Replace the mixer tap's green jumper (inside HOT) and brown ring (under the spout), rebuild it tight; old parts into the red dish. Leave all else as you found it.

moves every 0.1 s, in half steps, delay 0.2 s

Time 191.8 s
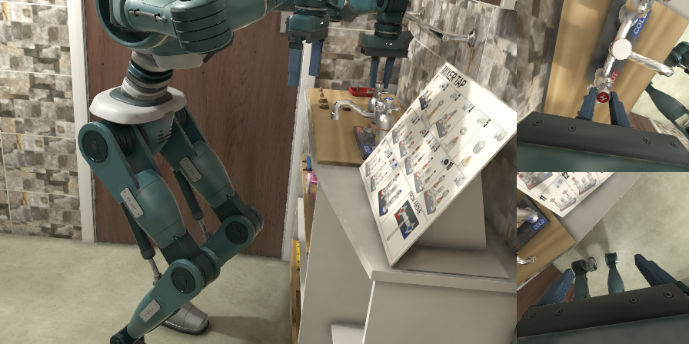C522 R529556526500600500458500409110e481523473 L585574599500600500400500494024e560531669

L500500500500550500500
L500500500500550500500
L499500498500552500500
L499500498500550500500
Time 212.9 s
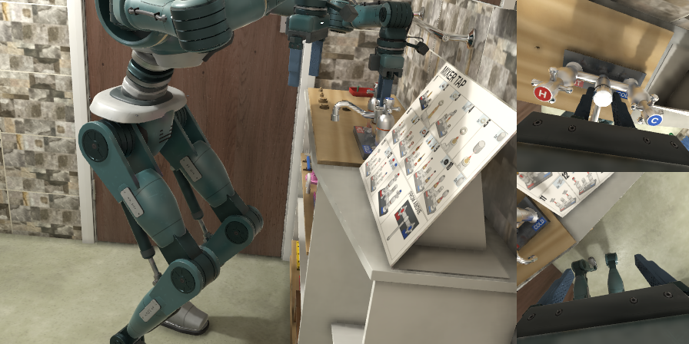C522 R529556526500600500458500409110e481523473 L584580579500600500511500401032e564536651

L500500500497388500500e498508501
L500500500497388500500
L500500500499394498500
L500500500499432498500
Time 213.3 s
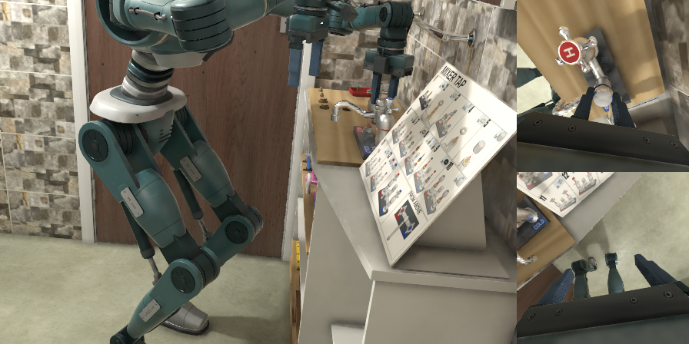C522 R529556526500600500458500409110e481523473 L584580579500600500580500440032e563537650

L500500500499476498500
L500500500499496498500
hold
L500500500499508498515
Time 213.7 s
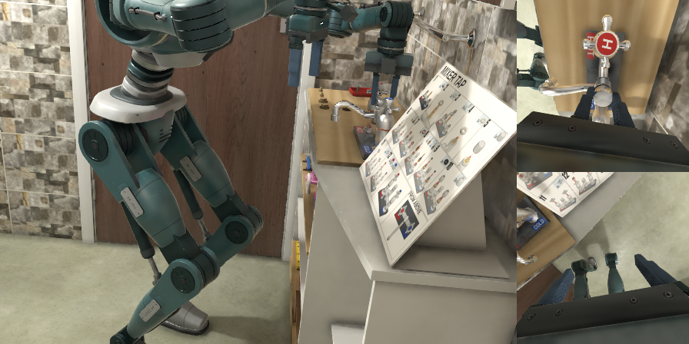C522 R529556526500600500458500409110e481523473 L584580579500600500597500477032e563539650

L500500500499546498512e503488503
L500500500500588497500
L502500499500608497500
L500500500500612500500
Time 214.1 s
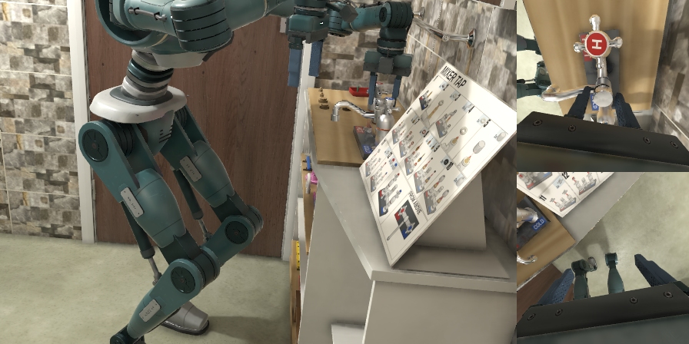C522 R529556526500600500458500409110e481523473 L584580579500600500589500455044e563538651

L500500500501614502500
L500500500502614499500
L500500500502614499500e501488502
L501500502502614499500
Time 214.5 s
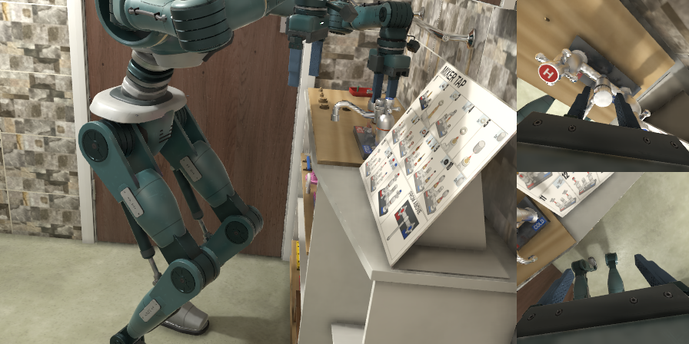C522 R529556526500600500458500409110e481523473 L584580579500600500528500404044e563537651

L500500500500612500500
L500500500501614502500
L500500500502614499500e501490502
L499500498502614499500
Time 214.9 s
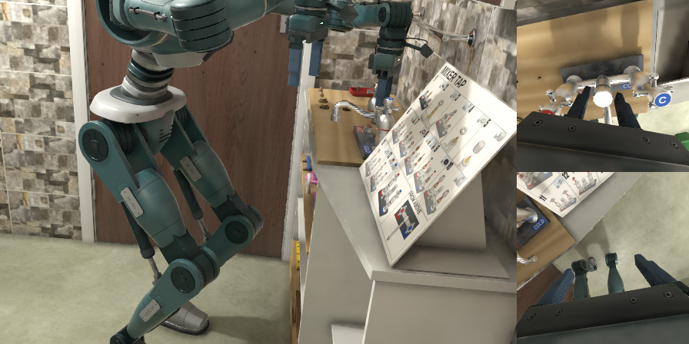C522 R529556526500600500458500409110e481523473 L584580579500600500438500421044e563535651

L500500500502614499500
L500500500501612502500
L500500500500614500500
L500500500502614499500e502490499
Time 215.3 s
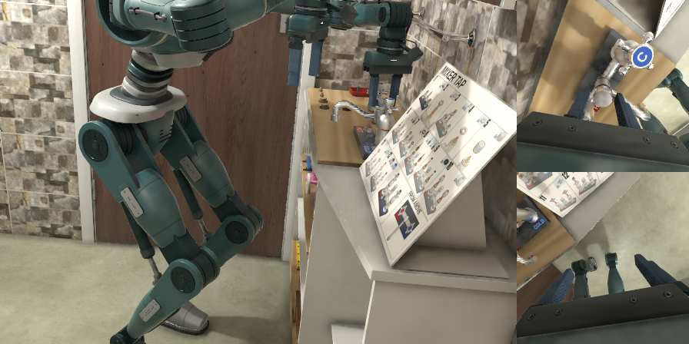C522 R529556526500600500458500409110e481523473 L584580579501600500401501483044e564534652

L500500500502612499500
L500498500500612500500
L500500500500614500500
L500500500502606499477
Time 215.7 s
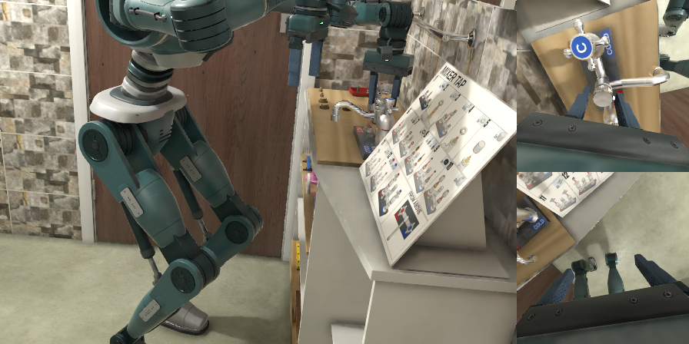C522 R529556526500600500458500409110e481523473 L584580579500600500421500562044e564532652

L500500500502566499500
L500500500500512500500e502490499
L500500500500454500500
L500500500498410501500
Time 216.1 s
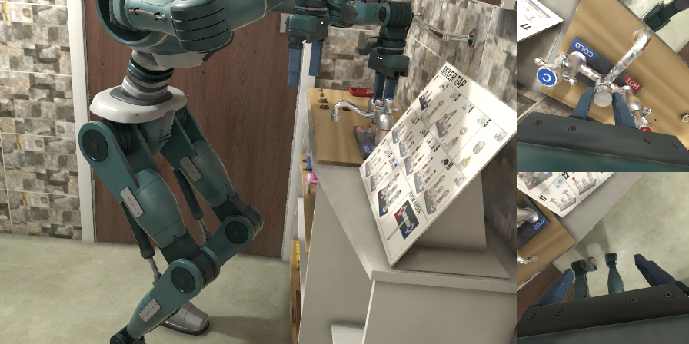C522 R529556526500600500458500409110e481523473 L584580579501600500470500595032e564532652

L500500500497392500500
L500500500499386498500
L500500500500388500500
L500500500498388501500e500500500
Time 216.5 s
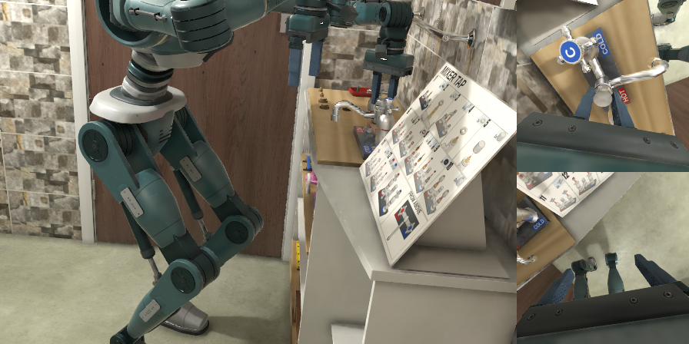C522 R529556526500600500458500409110e481523473 L584580579500600500419500558031e564532652

L500500500497386500500
L500500500499386498500
L500500500498388501500
L500500500497386500500
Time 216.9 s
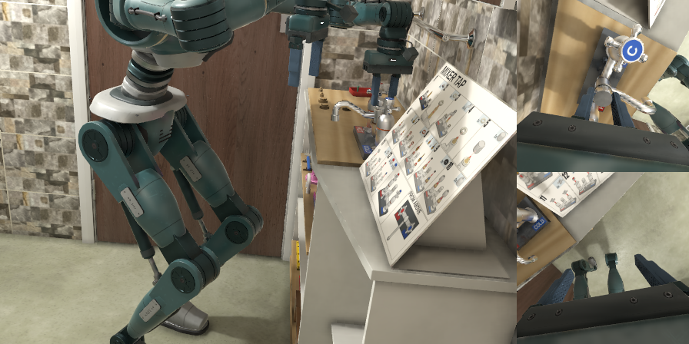C522 R529556526500600500458500409110e481523473 L584580579500600500402500479031e564533652

L500500500497386500500e500502500
L500500500497386500500
L500500500497388500500
L500500500498386501500
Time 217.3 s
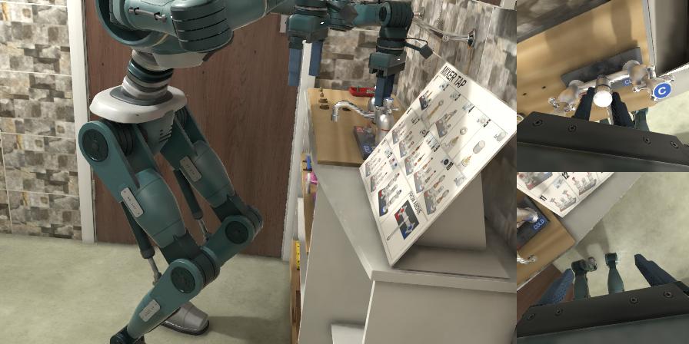C522 R529556526500600500458500409110e481523473 L584580579501600500450500413031e564534651

L500500500497386500500e500504500
L500500500497388500500
L500500500497386500500
L500500500497388500500
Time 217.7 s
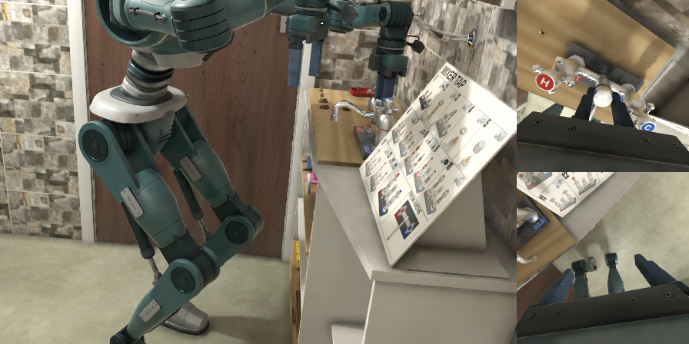C522 R529556526500600500458500409110e481523473 L584580579501600501531500405031e564536651

L500500500497386500500e498508501
L500500500496394498500
L500500500496434498500
L500500500499474498500
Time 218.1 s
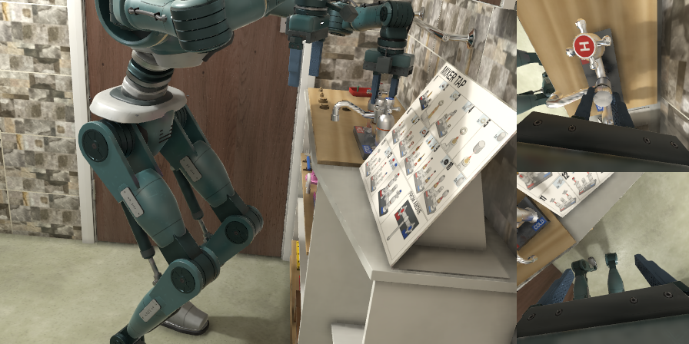C522 R529556526500600500458500409110e481523473 L584580579500600501591500458031e563537650

hold
hold
L500500500499548498515
L500500500499594498513e501492504
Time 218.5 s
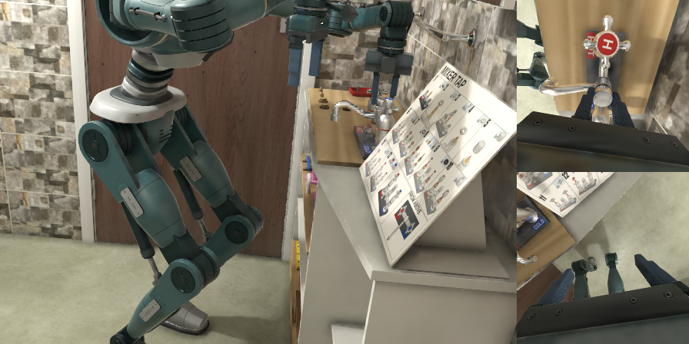C522 R529556526500600500458500409110e481523473 L584580579500600500597500477031e563538650

L500500500500614497500
L500500500502612499500
L500500500502612499500e501488504
L502500499500614500500
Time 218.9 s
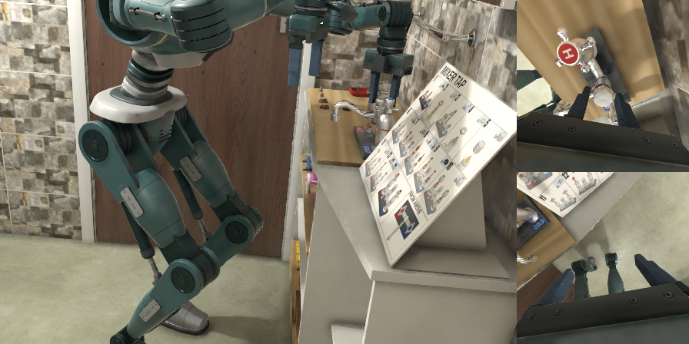C522 R529556526500600500458500409110e481523473 L584580579501600500556499417044e563537651

L502500499500614500500
L500500500503614500500
L500500500502612499500
L500500500502612499500e501490502
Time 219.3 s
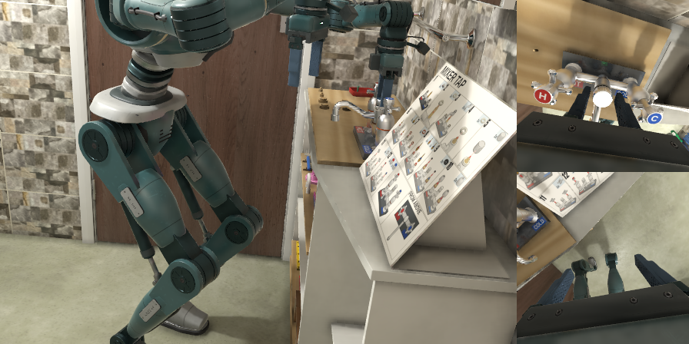C522 R529556526500600500458500409110e481523473 L585580579500600499486499401044e563535651

L498500501502612499500
L500498500500614500500
L500500500501614502500
L500500500502614499500e502490499
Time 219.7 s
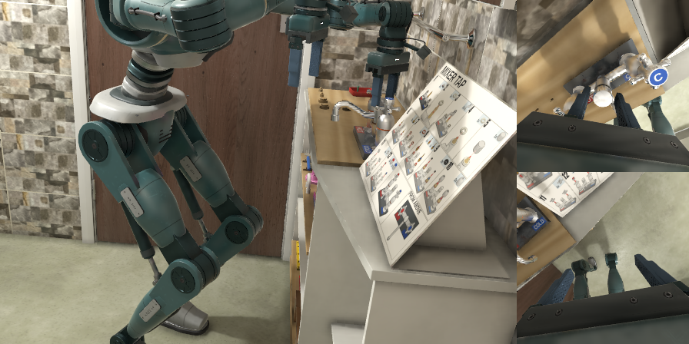C522 R529556526500600500458500409110e481523473 L584580579501600500417500444044e564534651

L499500498502614499500
L500500500502614499500
L500500500500614500500
L500500500500612500500
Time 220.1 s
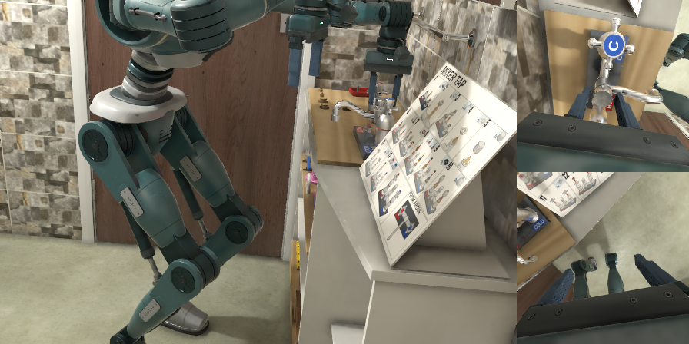C522 R529556526500600500458500409110e481523473 L584580579501600500403501525044e564533652

L500500500502612499500e502488499
L500500500502604499477
L500500500500564500500
L501500502500514500500
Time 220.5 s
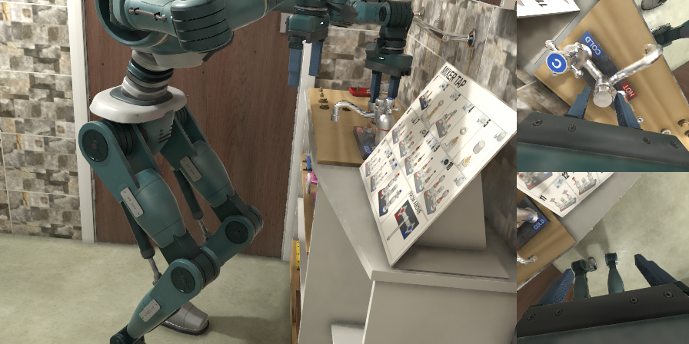C522 R529556526500600500458500409110e481523473 L584580579501600500452500588044e564532652

L500500500500454500500
L500500500500410500500
L500500500500392500500
L500500500498388501500
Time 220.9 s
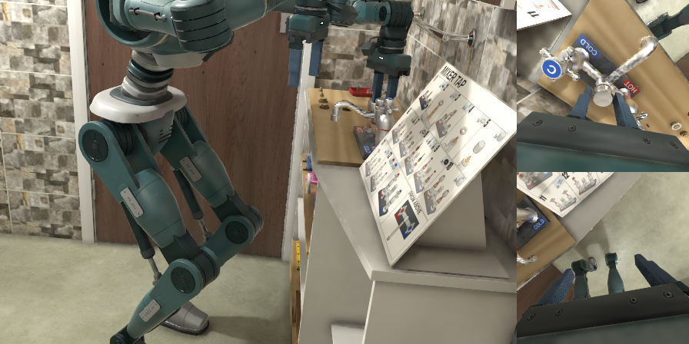C522 R529556526500600500458500409110e481523473 L584580579500600500448500586035e564531652

L500500500498388501500e500500500
L500500500498388501500
L500500500497386500500
L500500500497386500500
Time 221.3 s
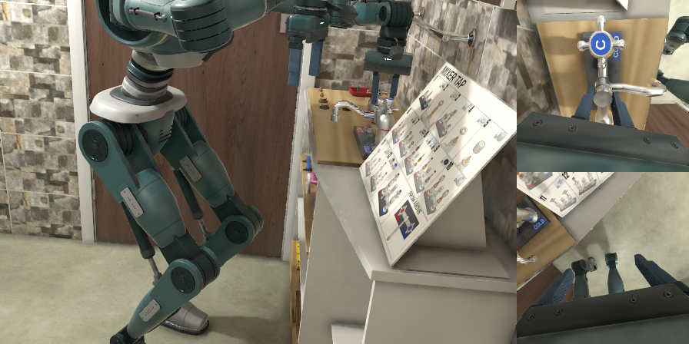C522 R529556526500600500458500409110e481523473 L584580579500600500402500520031e564533651

L500500500498386501500
L500500500498386501500e500500500
L500500500497388500500
L500500500497388500500
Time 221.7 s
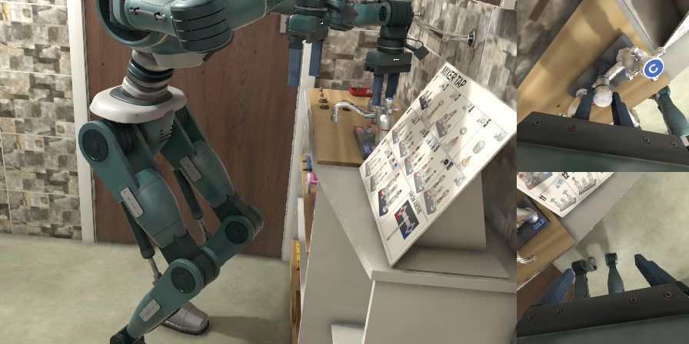C522 R529556526500600500458500409110e481523473 L584580579500600500420500441031e564534651

L500500500497386500500
L500500500497386500500
L500500500497388500500e500504500
L500500500497386500500
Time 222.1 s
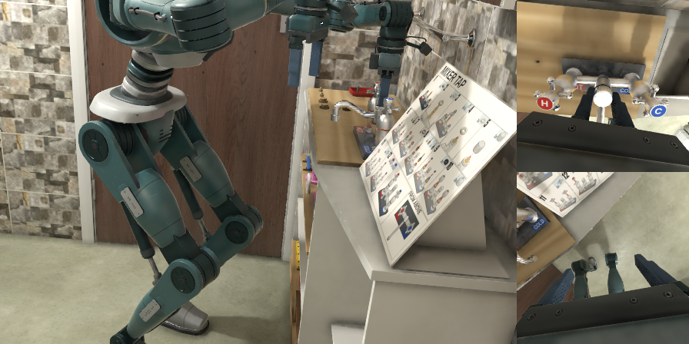C522 R529556526500600500458500409110e481523473 L584580579501600500490501401031e564535651

L500500500497386500500
L500500500497388500500
L500500500496386498500e500504500
L500500500496394498500
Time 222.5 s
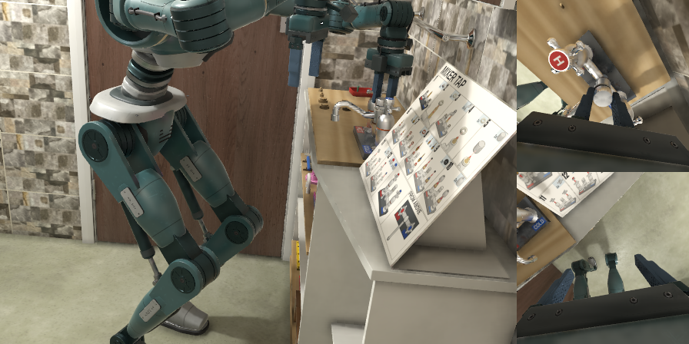C522 R529556526500600500458500409110e481523473 L584580579500600501574501432031e563537650

L500500500499434498500
L500500500499474498500
hold
hold
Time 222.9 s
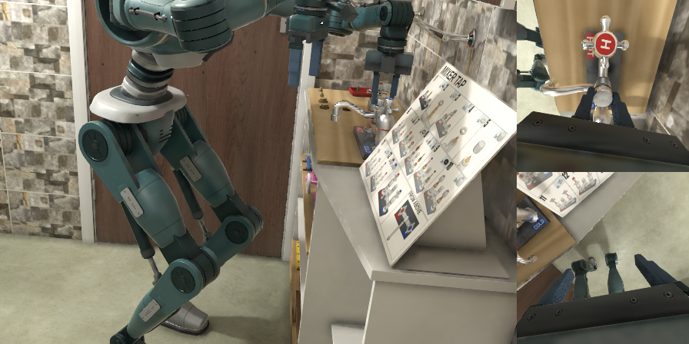C522 R529556526500600500458500409110e481523473 L584580579500600500597500477031e563538650

L500500500499548498514
L500500500500594497513
L502500499500612497500e501488504
L502500499500612500500
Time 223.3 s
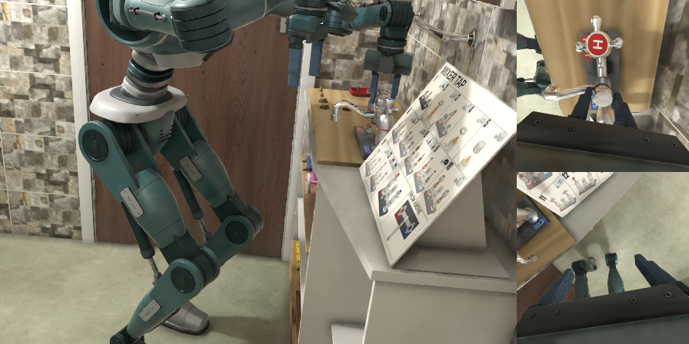C522 R529556526500600500458500409110e481523473 L584580579500600500590500456042e563538651

L500498500500614500500
L500500500502614499500
L500500500502614499500
L500500500502614499500e501490502
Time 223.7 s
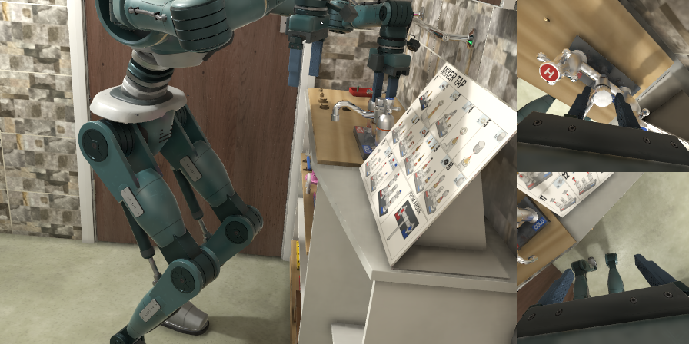C522 R529556526500600500458500409110e481523473 L584580579501600499527499404044e563536651

L500500500500614500500
L500500500503614500500
L500500500503614500500
L500500500502614499500e501490502
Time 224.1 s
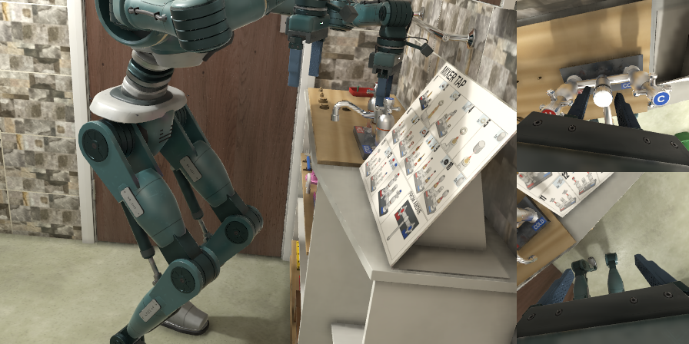C522 R529556526500600500458500409110e481523473 L584580579500600499447500415044e564534652

L500500500500612500500
L500500500500606500477
L500498500500566500500
L500500500500512500500
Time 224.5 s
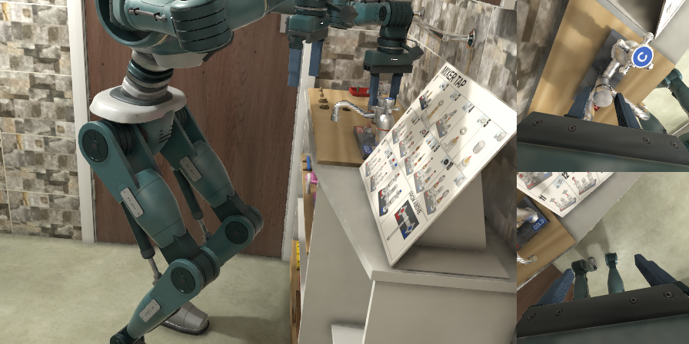C522 R529556526500600500458500409110e481523473 L584580579500600500402500482044e564533652

L500500500500454500500
L500500500500412500500e500500497
L500500500500392500500
L500500500500386500500
